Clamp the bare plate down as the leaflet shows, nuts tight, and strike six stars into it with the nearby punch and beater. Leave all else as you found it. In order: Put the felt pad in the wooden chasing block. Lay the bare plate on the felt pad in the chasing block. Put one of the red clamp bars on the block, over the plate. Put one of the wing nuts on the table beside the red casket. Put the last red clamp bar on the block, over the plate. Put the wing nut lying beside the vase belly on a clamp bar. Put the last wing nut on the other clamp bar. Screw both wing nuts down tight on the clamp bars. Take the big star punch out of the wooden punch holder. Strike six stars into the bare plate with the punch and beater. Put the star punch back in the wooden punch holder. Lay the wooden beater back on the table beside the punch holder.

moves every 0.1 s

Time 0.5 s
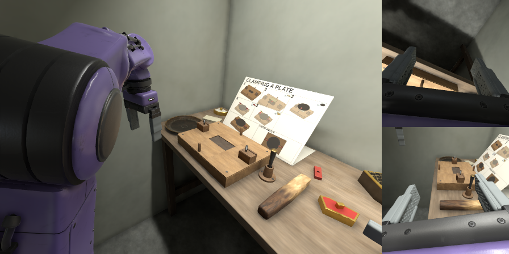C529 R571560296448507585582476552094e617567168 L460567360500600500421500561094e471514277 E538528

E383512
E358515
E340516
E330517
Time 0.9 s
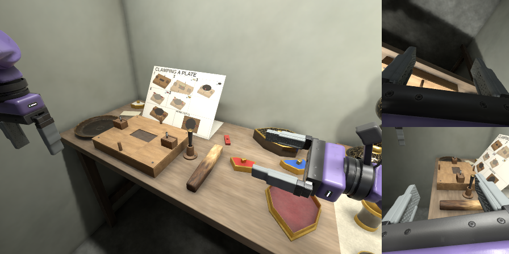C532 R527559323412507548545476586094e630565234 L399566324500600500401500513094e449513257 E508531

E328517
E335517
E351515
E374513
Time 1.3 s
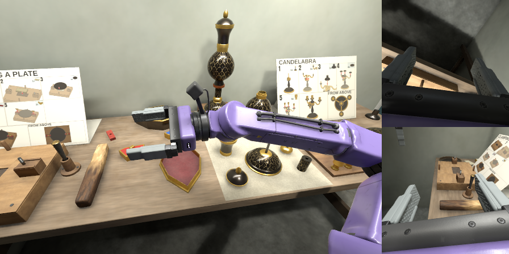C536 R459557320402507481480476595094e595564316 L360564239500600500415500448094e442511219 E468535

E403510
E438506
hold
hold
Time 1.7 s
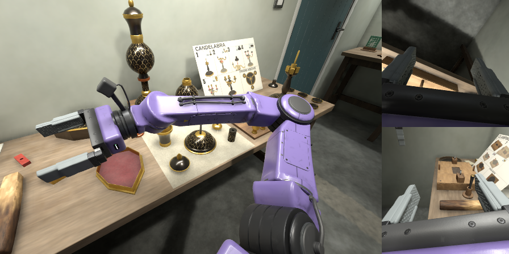C538 R431556302414507450450476583094e561563343 L364563193500600500437500423094e447510201 E449537

hold
hold
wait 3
R500497500 L500497500
R500491500e500492500 L500491500e500492500
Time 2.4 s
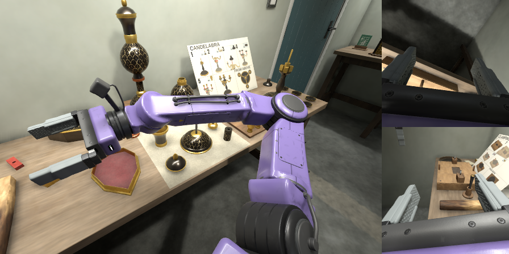C538 R430556301414507449449476583094e559563344 L364563191500600500438500422094e448510200 E448537

R500483500e500483500 L500483500e500483500
R500474500e500474500 L500474500e500475500
R500467500e500469499 L500467500e500471499
R500467500e500469500 L500467500e500471499
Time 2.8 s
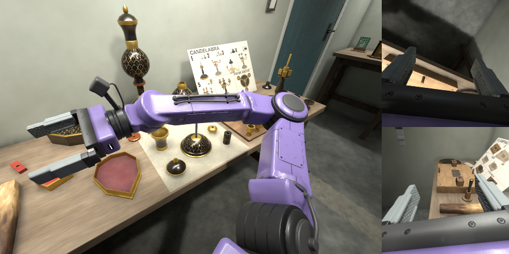C538 R430555301414507449449476583094e559563344 L364562191500600500438500422094e448510200 E448537

R500467500e500470500 L500467500e500471499
R500470500e500471500 L500470500e500471500
R500470500e500471500 L500470500e500471500
R500471500e500471500 L500471500e500471500
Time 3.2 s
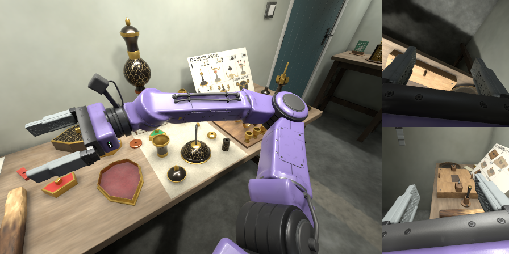C538 R430554301414507449449476582094e559562344 L364561191500600500438500422094e448510200 E448537

R500472500e500472500 L500473500e500471500
R500472500e500472500 L500473500e500471500
R500475500e501473500 L500475500e500471501
R500480500e501476501 L500480500e500474502
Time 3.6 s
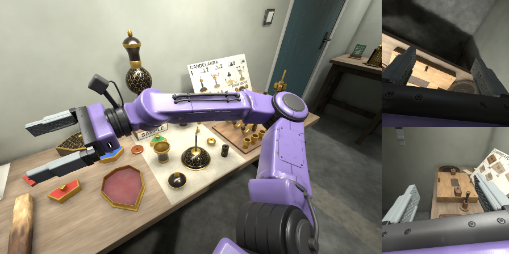C538 R430555301414507449449476583094e559562344 L364562191500600500438500422094e448510200 E448537

hold
hold
hold
R500499500 L500499500
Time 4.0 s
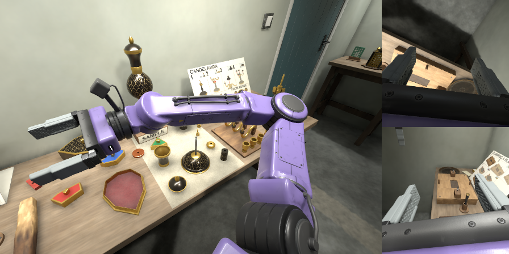C538 R430556301414507449449476583094e559563344 L364563191500600500438500422094e448510200 E448537

hold
hold
hold
B497500503
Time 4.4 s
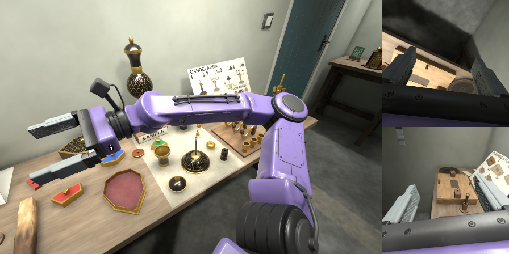C538 R430556301414507449449476583094e559563344 L364563191500600500438500422094e448510200 E448537

B487500510
B474500522
R503498496 L503498496 B461499533
B450498543
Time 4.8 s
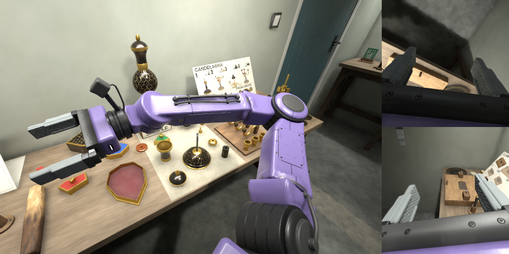C538 R430556301414507449449476583094e560563344 L364563191500600499438500422094e446510202 E448537

R502498496 B441497550
L501499498 B434497554
B431496557
L502499499 B430496557
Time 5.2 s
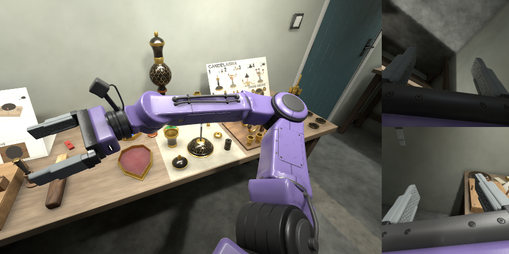C538 R430556301414507449449476583094e559563345 L364563191500600500438500422094e445510204 E448537

B433496556
R500500500 B438497550
B446498544
B455498536
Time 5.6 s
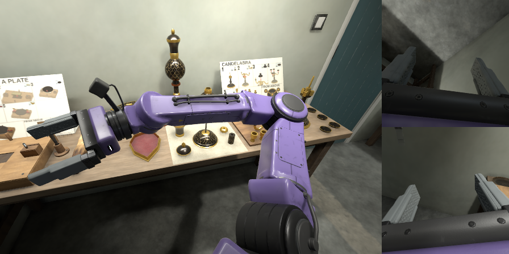C537 R430556301414507449449476582094e558563346 L364563190500600500438500422094e445510203 E448537

L498500503 B467499527
L498501503 B480499517
R498501503 L497501504 B494499506
B505500503
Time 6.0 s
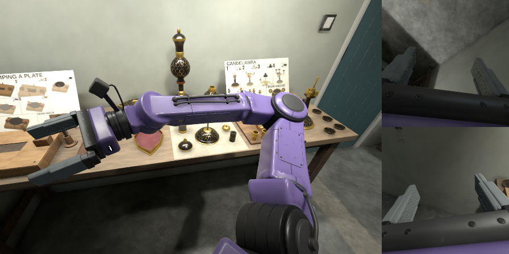C537 R430556301414507449449476582094e558563345 L364563191500600500438500422094e447510201 E448537

B514500506
B521500512
B529500517
B536500521
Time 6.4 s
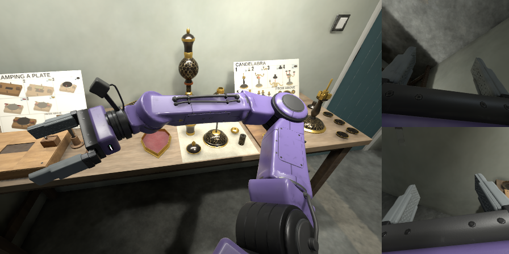C537 R430556301414507449449476583094e561563343 L364563191500600500438500422094e448510200 E448537

L499501500 B543501524
B550501527
B556501529
B561501530
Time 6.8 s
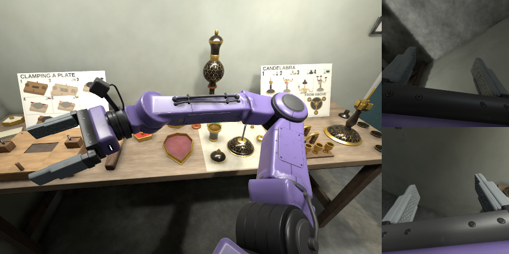C538 R430556301414507449449476583094e562563342 L364563191500600500438500422094e450510199 E448537

B566502534
B570502536
B573503538
B575503538
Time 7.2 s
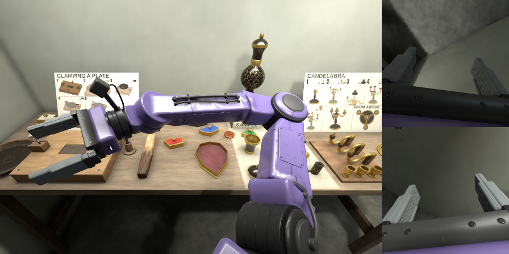C538 R430556301414507449449476583094e564563341 L364563191500600500438500422094e450510199 E448537

L499500499 B577503539
B578503537
B578503538
B577503538
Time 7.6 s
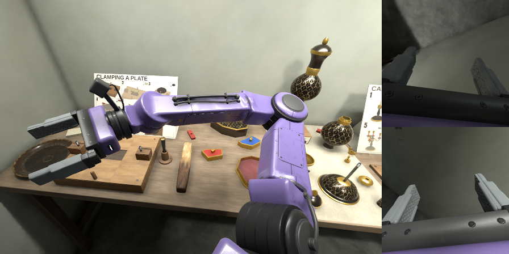C538 R430556301414507449449476583094e564563341 L364563191500600500438500422094e450510198 E448537

B575503536
B573503535
B570502533
B565502530
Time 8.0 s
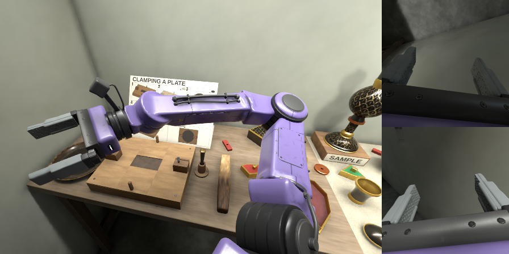C538 R430556301414507449449476583094e563563342 L364563191500600500438500422094e450510198 E448537

B560502528
B554502527
B548501523
B542501519
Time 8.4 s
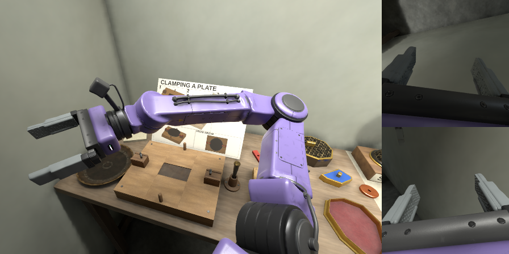C538 R430556301414507449449476583094e562563342 L364563191500600500438500422094e450510199 E448537

B535501516
L502499500 B527501514
B519501509
L502499499 B511501505
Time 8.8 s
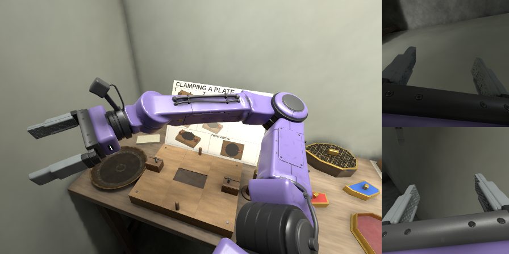C538 R430556301414507449449476583094e560563344 L364563191500600500438500422094e449510200 E448537

hold
hold
hold
hold
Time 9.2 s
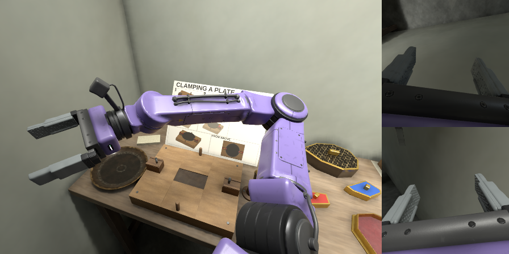C538 R430556301414507449449476583094e559563344 L364563191500600500438500422094e447510200 E448537

hold
hold
hold
hold
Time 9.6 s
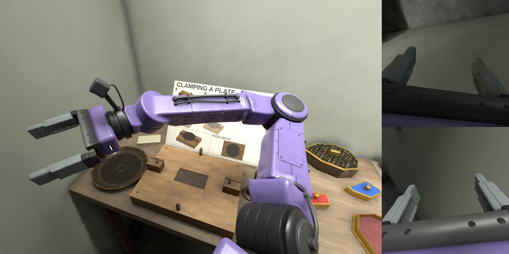C538 R430556301414507449449476583094e559563344 L364563191500600500438500422094e448510200 E448537

R502509513501502496500 B500500500
R503519527501504492500
R506530543502506487500
R507536553502507484497
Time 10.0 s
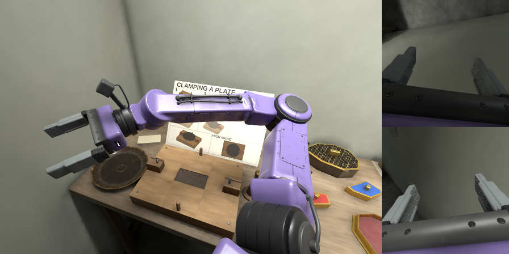C538 R431562309413515452450479584093e561563344 L364563191500600500438500422094e448510200 E448537

R509540558502508482500
R508542560503509481500
R509542560503509481500
R509542560503509481497
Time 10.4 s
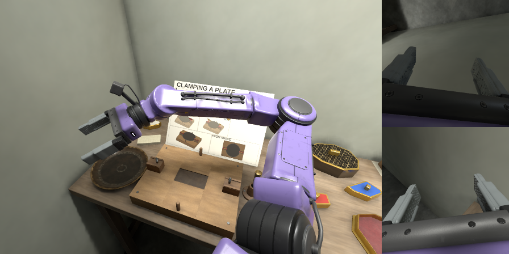C538 R434575328414533461455487588088e564565342 L364563191500600500438500422094e448510200 E448537

R509542561503509481500e497498501
R509542561503509481500
R510542561503509481500
R510541560503509481500
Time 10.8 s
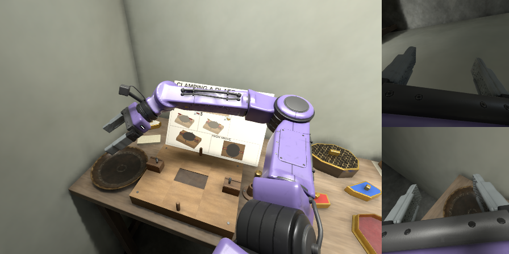C538 R437588347419551470461493592088e563564343 L364563191500600500438500422094e448510200 E448537

R511541560503509481500
R511541560503509481496
R511541560503509481500
R511541560503509481500e472487505
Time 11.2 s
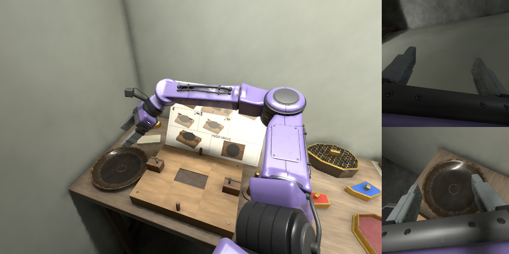C538 R440601366429567478469498595084e557559344 L364563191500600500438500422094e448510200 E448537

R511540560504509481500
R511541560504509481500
R511540560504509482500
R512540559503509482497
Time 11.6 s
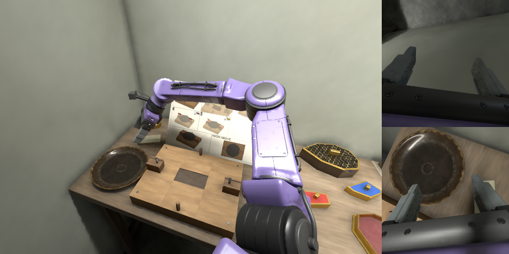C538 R444614385443581487478500597084e546556346 L364563191500600500438500422094e448510200 E448537

R512540559503509482500
R511538558503509482497
R510534551503508484500e452515505
R507527541503506487500
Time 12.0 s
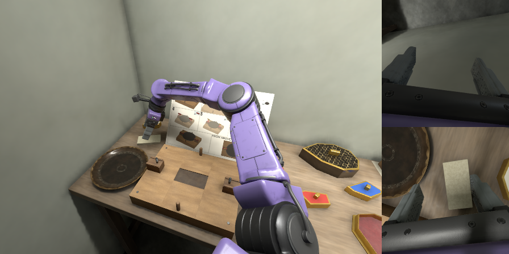C538 R448625402458591493487501599080e530557347 L364563191500600500438500422094e448510200 E448537

R504517525502504492500
R502509513
hold
hold
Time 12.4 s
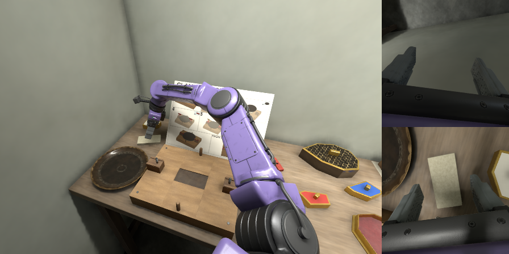C538 R449629407463593496489500599080e524561348 L364563191500600500438500422094e448510200 E448537

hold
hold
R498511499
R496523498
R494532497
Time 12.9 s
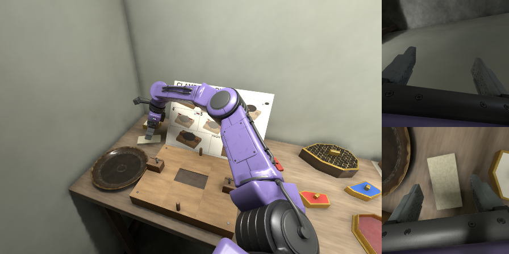C538 R448631407463593496489500599080e523562348 L364563191500600500438500422094e448510200 E448537

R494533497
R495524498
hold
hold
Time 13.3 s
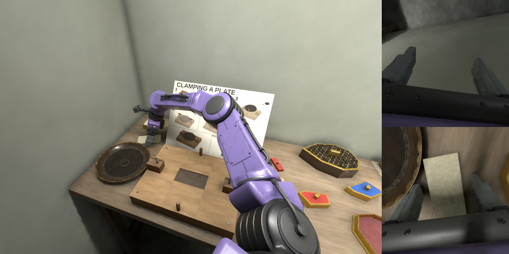C538 R447640406463593496489500599080e521565348 L364563191500600500438500422094e448510200 E448537

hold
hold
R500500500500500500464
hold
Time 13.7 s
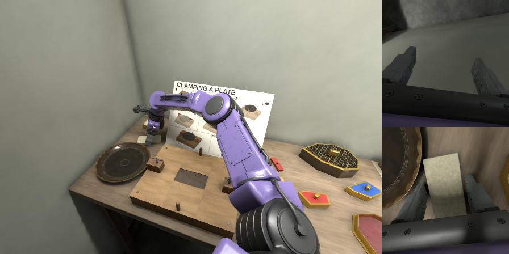C538 R447640406463593496489500599055e521565349 L364563191500600500438500422094e448510200 E448537

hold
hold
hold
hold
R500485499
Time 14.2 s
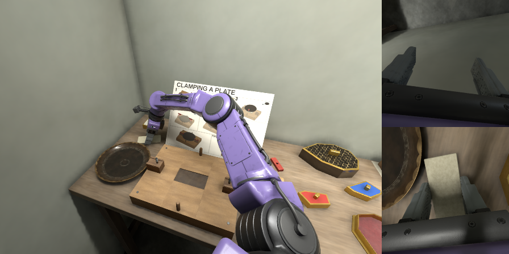C538 R447640406463593496489500599050e521565349 L364563191500600500438500422094e448510200 E448537

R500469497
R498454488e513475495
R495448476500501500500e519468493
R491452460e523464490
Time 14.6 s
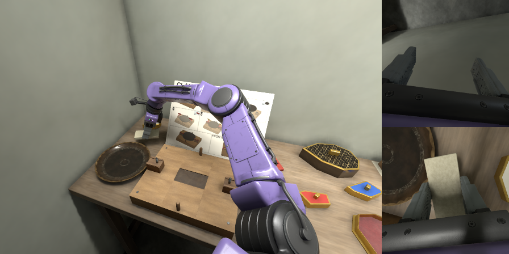C538 R446627402462593496490500599050e524559347 L364563191500600500438500422094e448510200 E448537

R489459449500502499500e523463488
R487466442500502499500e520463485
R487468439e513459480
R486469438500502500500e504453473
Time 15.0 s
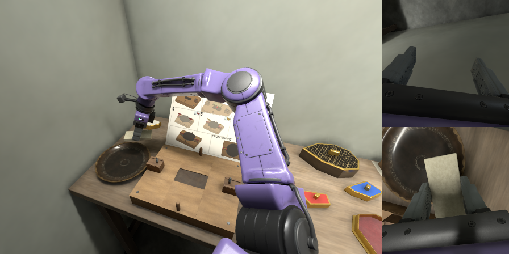C538 R442615385463593498492499600050e531547343 L364563191500600500438500422094e448510200 E448537

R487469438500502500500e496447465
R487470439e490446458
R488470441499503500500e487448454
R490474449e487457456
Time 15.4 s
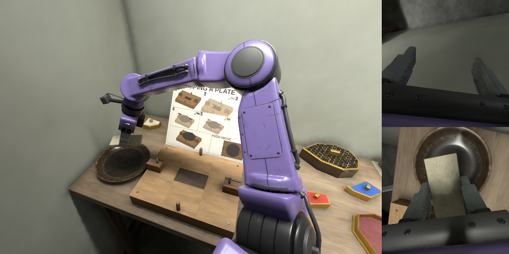C538 R437606366462593499494499600050e529530331 L364563191500600500438500422094e448510200 E448537

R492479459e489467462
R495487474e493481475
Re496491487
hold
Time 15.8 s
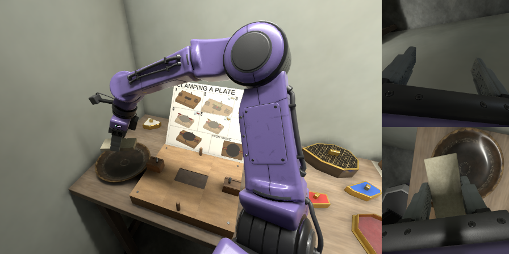C538 R436602357462593498495500600050e526522322 L364563191500600500438500422094e448510200 E448537

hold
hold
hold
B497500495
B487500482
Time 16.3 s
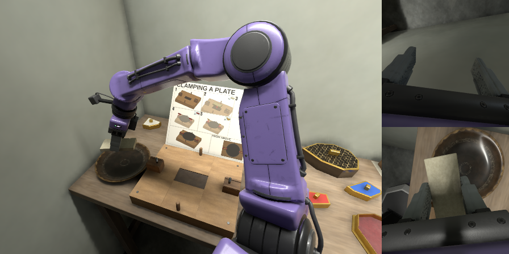C538 R436602357463593498495500600050e526522321 L364563191500600500438500422094e448510200 E448537

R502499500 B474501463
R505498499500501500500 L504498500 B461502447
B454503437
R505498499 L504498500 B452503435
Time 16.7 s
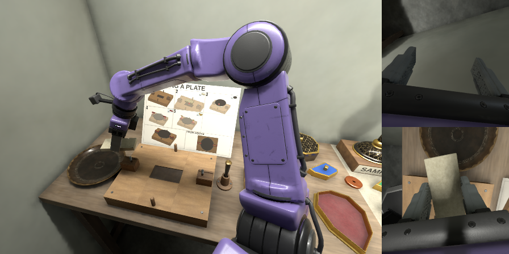C538 R436602357463593498496500600050e526522321 L364563191500600500438500422094e448510200 E448537

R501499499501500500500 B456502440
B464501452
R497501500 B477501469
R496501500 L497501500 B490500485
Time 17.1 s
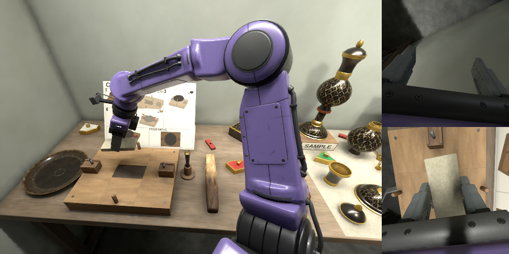C537 R436601357462593499496499600050e525522321 L364563191500600500438500422094e447510201 E448537

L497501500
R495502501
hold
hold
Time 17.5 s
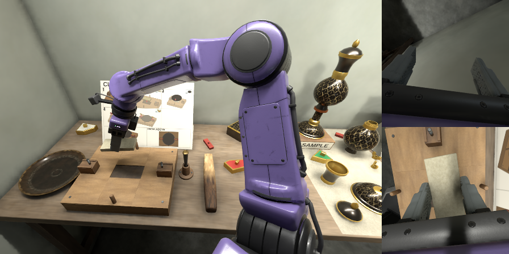C538 R436602357463593499496500600050e526521320 L364563191500600500438500422094e448510200 E448537

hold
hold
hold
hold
